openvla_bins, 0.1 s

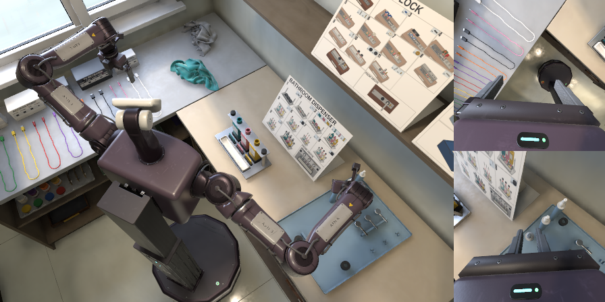R 465 132 1312, 14 -7 99, 98 12 -13, 26. L -459 -327 1411, 6 52 85, 89 35 -28, 110. Base. Camera 2190, -6 -51 -86

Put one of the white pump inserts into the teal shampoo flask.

128 128 128 128 128 128 60 128 128 128 128 128 128 255 128 128 128
